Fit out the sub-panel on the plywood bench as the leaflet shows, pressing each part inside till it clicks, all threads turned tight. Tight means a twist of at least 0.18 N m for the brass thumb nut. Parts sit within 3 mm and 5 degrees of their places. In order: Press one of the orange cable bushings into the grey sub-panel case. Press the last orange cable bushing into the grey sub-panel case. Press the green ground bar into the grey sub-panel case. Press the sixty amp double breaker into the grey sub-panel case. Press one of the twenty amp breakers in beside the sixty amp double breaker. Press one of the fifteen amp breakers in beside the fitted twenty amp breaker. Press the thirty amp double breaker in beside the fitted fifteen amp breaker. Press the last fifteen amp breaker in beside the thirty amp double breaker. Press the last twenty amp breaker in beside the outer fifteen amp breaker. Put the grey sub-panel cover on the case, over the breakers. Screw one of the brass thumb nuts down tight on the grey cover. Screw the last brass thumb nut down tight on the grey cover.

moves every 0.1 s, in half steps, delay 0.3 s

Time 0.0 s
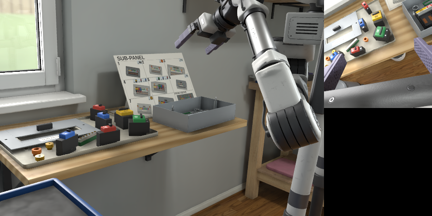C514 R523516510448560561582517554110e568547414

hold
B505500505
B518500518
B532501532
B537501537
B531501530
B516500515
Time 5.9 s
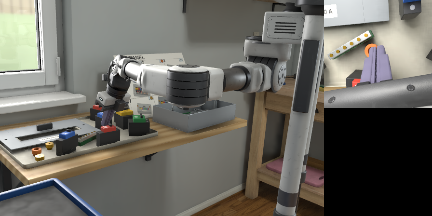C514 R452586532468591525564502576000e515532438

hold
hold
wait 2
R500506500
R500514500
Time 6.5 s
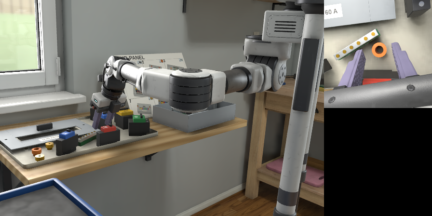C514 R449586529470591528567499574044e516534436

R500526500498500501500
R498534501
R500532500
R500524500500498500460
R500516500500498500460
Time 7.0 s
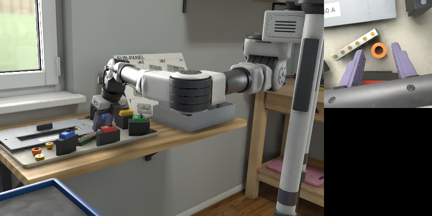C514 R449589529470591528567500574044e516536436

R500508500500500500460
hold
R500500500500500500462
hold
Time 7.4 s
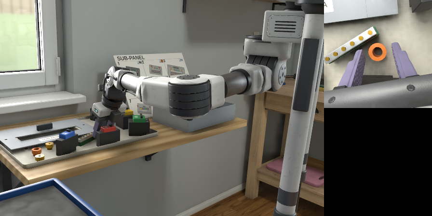C514 R449594529469591527567500575044e516538437

hold
hold
hold
hold
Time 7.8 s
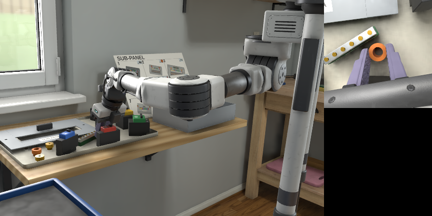C514 R449595529469591527567500575026e516538437

R500484500
R501464502
R505434504498500501500
R510410512498498501500
R524400527496496500500
R541410545494494502500
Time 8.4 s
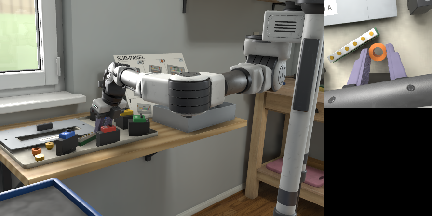C514 R450589529469591527567500575026e516536437

R556444566492494503500
R569476582492492503500
R577494591496492500500
R581498593500492500500
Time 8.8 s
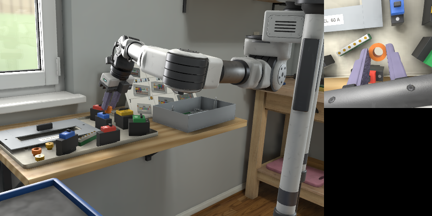C514 R456569537467592523564504577026e513524440

R582500595505494497500
R583502597509494492500
R581504598509494492500
R580506596508494495500
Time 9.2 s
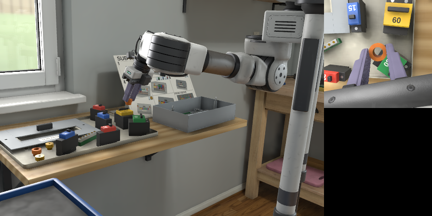C514 R473568557465592519559506580026e503516454

R582510595508494497500
R578516593504494500500
R572520587499494503500
R564522578496492505500
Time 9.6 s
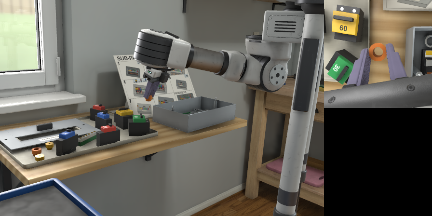C514 R489568576469592523556499583026e494514473

R547518555498494504500
R529510534499496503500
R511504514
R503502505
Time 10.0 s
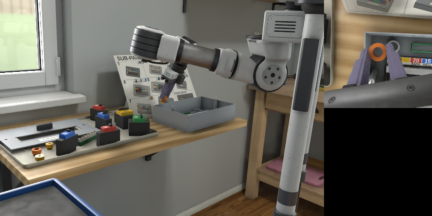C514 R506573596466592521551500586026e490513499

hold
hold
R502512503
R506526506
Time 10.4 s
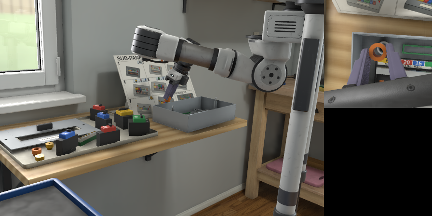C514 R509574599465591520550500587026e490513506

R506548506
R501564502
R500560500
R500544500
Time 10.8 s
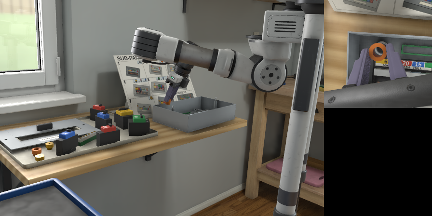C514 R509578600465591520550500586026e490514507

R500532500
R500524500
R500524500
R500524500
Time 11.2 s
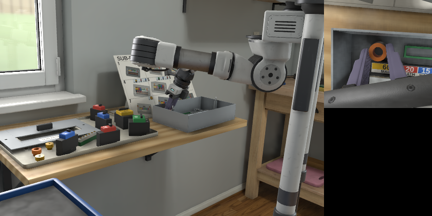C514 R510590600465591520550500586026e489520509

R498524501
R498532501
hold
R498528501
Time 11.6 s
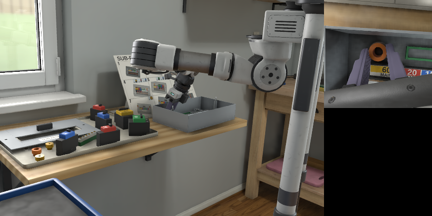C514 R510593600464591521550500587026e489523510

R500510500
R500494500
R500492500
R500490500
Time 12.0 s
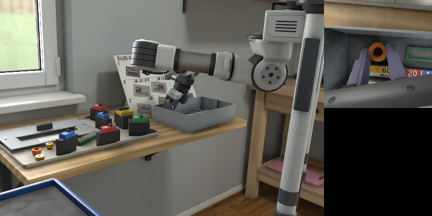C514 R509594600464591521550500587026e489523510

hold
hold
R500500500500500500500
hold
hold
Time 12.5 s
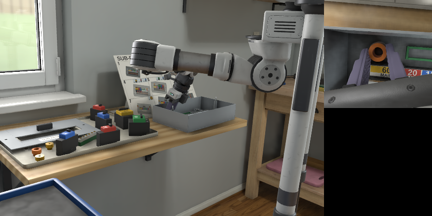C514 R509594600465592520550500587026e489523510

hold
hold
hold
hold
hold
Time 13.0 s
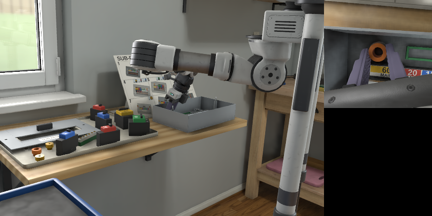C514 R509594600465592520550500587026e489523510

R500500500500500500510
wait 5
R500496500
R500476500501502502500
R497452495
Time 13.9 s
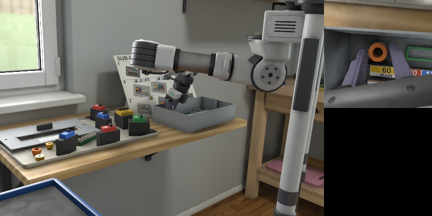C514 R509594600465592520550500587036e489523510

R487424483
R469408465
R446420442499502498500
R427444423
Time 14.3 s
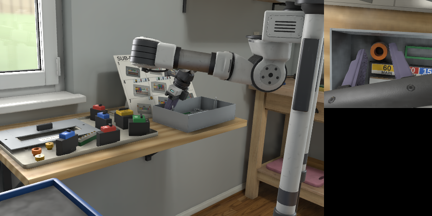C514 R509588600465591521551500586036e489520508

R414470410499502498500
R411488405499502498500
R410498403497502499500
R410500403497502502508
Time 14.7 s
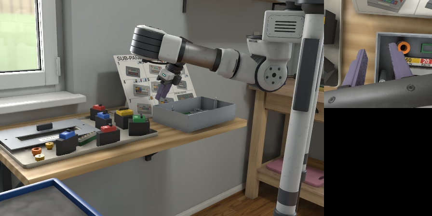C514 R498572588466592521552500586036e491512490

R410502403495502503500
R409502401492500505500
R409500401490500506500
R409500401490500506500
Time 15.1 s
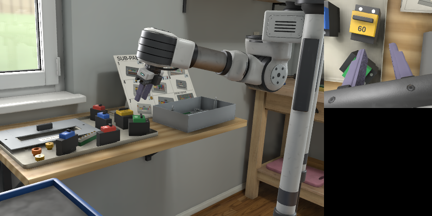C514 R479570567466592520553501585036e498514465

R407500403492500505500
R407504403492500505500
R410508403493502504500
R411512405
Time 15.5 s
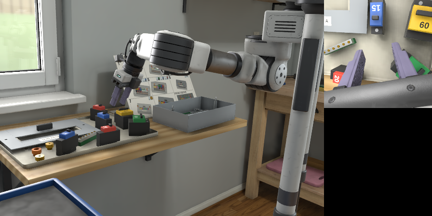C514 R459570545462592514553509584044e506515450

R411518405498502501500
R411526408502504499500
R413532411508504497500
R416538413513504494500
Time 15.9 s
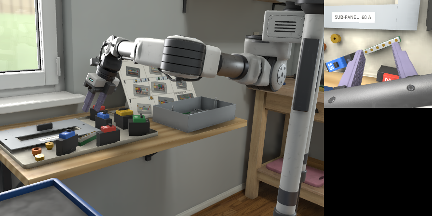C514 R439572524460591511554514583044e512517442

R421540417513506494500
R429536429511506495500
R449526449510504496500
R470516472506502498500
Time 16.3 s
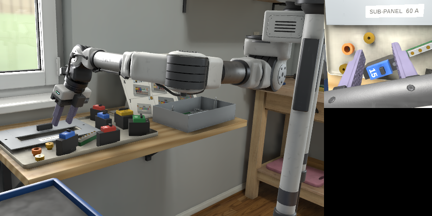C514 R420579504463592516557508582044e513526439

R488506489
R496500498
hold
hold
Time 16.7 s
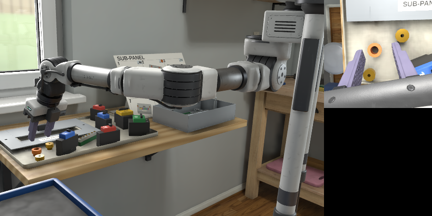C514 R409585492467591524560500580044e511533442

R499508498
R498516497
R495528496
R495536496
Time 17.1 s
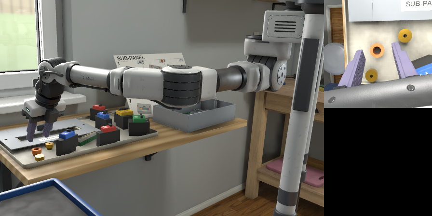C514 R408585491467591524560500580044e511533442

R499536498
R500528500500500500460
R500516500500500500460
R500508500500500500460
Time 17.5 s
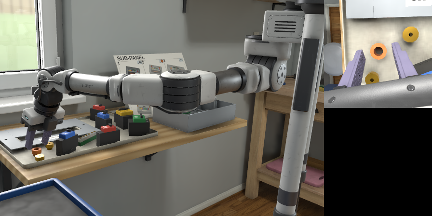C514 R407592490467591524560500580044e511536442

hold
R500500500500500500460
R500500500500500500473
hold
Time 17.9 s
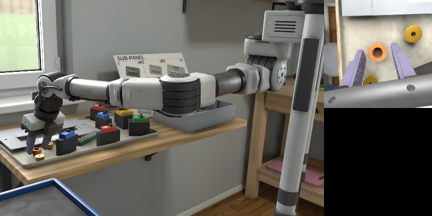C514 R407595491467591524560500580034e511538442

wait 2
R500484500
R504462502
R516432514497502499500
R528414529496502500500
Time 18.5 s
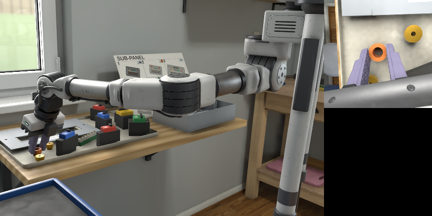C514 R407595491467591524560500580026e511538442

R549416552493504504500e515454486
R570434569490506506500e517458482
R581458583489508505500
R586474587489508505500
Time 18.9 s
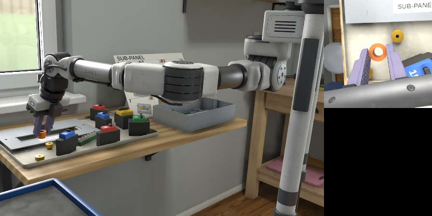C514 R412579495466591522560503580026e511531441

R590496590489508505500
R588498591489510505500
R589500592492510503500
R589500592496510500500
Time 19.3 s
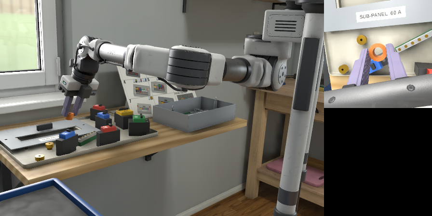C514 R427571511463591517564511576026e514522439

R589500592497510499500
R591500594498512497500
R591500594500512496500
R591500594502512496500
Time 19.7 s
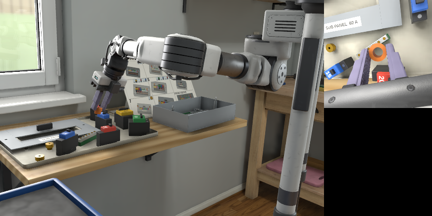C514 R447571531462591514569518571026e512516443

R589500595504512495500
R589502595504512495500
R591502594504512495500
R592500596506514494500
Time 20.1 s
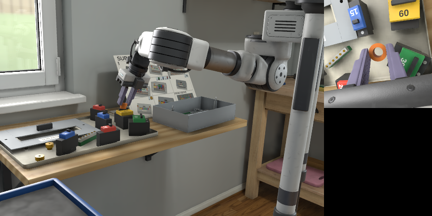C514 R469571554465592518576516563026e504513453

R592500596507514496500
R592500596507512496500
R591500594507512496500
R591500594506512494500
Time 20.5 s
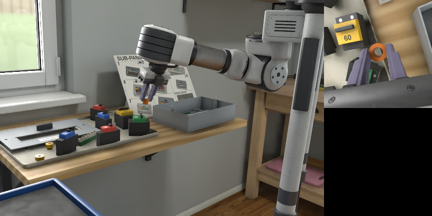C514 R489571575471593524582511556026e496512469

R591500594504512495500
R591500594505512497500
R589500595505512497500
R591502594505514497500
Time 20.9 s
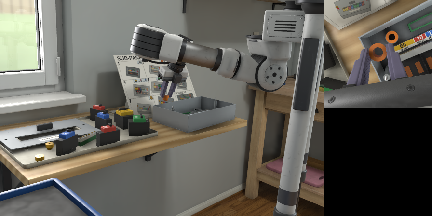C514 R509571596476593530587506549026e491512491

R591506594505514497500
R588510594505512497500
R581522586503510498500
R569536572503508498500
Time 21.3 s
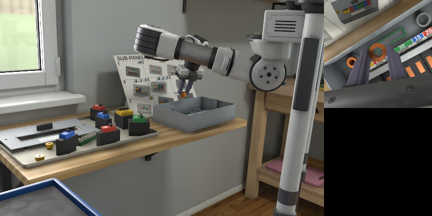C514 R526571614481592534591503542026e491512517

R541540543503506498500
R514536515
R501522502
hold
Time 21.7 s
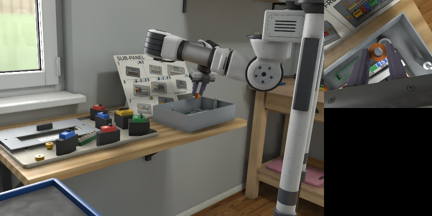C514 R546578634486592538594500534026e498515539

hold
hold
hold
hold
R499514498
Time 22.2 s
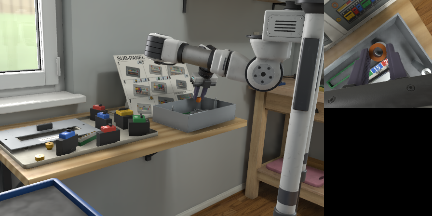C514 R546581635486591538594500534026e498518542

R497528499
R498538501
R500540500
R502536499
R500528500
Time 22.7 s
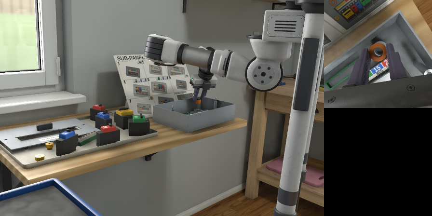C514 R546584635486591538594500534026e498520542

R500524500
R498524501
R498528501
R498536501
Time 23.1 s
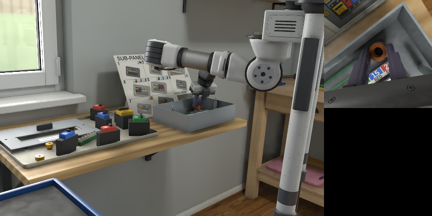C514 R546592635486591538594500534026e498524543

R498536501
R498530501
R497514499
R499498498
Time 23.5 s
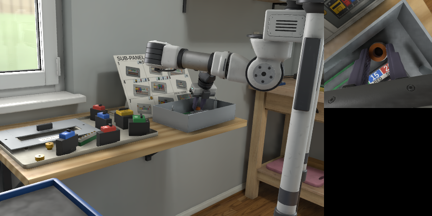C514 R546593635486590540594500534027e498525543

R499494498
hold
hold
R500498500500500500500
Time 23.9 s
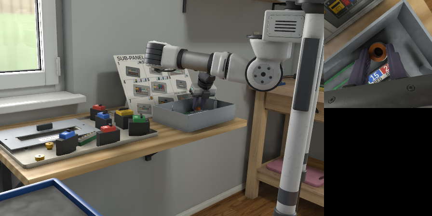C514 R546594635486591539594500533026e498525542

hold
hold
hold
R500500500
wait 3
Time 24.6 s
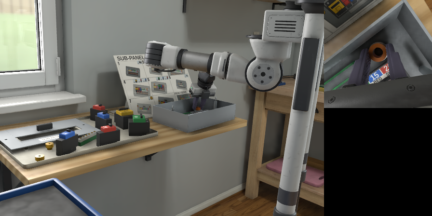C514 R546594635487591538594499533026e498525543

R500500500500500500510
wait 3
R500496500
R499480498498500501500
R497458495
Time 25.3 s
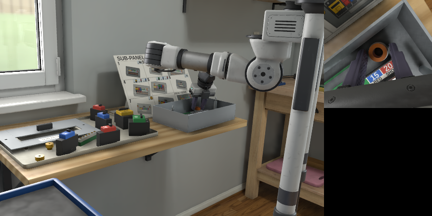C514 R546594635487591539594499533036e498525543

R488432489499502503500
R476412477498504504500
R456412457496506505500
R437428438495510508500
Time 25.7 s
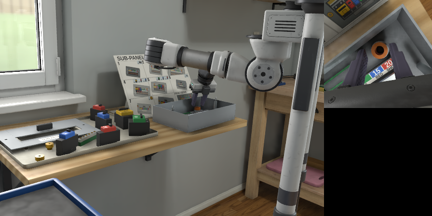C514 R546587634486592538594500533036e498522542

R421456424493514511500
R412480418491514513500
R410494415491514513500
R409498413491514513494
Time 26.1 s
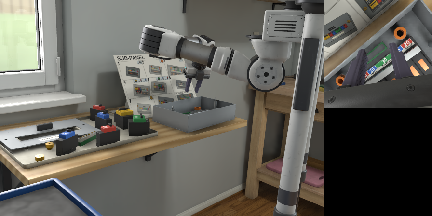C514 R535570624484592537596506527036e494512530

R410500410490514514500
R411500412489516512500
R409500413489516512500
R409500413487514513500
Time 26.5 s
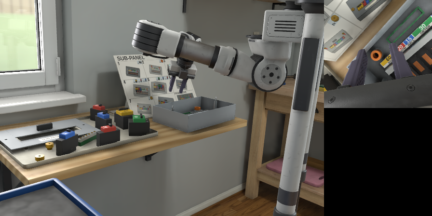C514 R517568607479592534597516517036e491509506

R409500413487514513500
R409502413486514511500
R410504410485514510500
R411506412484514508500
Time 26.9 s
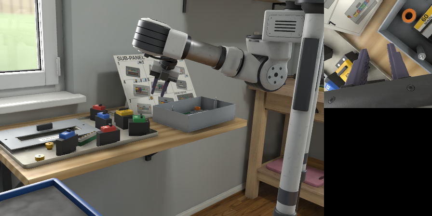C514 R495568585473592527596527503030e493508483

R411512412483514504500
R414516413485516498500
R416522413483516492500e516520459
R416530413481516486500e507526474
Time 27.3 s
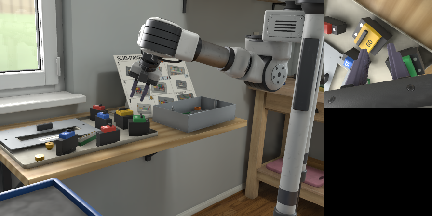C514 R475569566469593520594533489030e499508466

R419536414480516480500e499524491
R424540418482516476500e492528503
R431538425485516476500
R442532435486514478500
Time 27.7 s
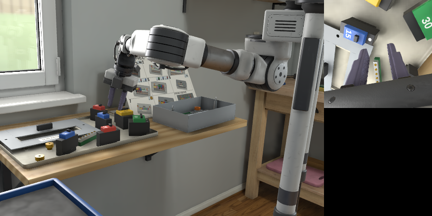C514 R457575547479597511594523474030e502512456

R459522455489510486500
R476514473493506493500
R488506489
hold
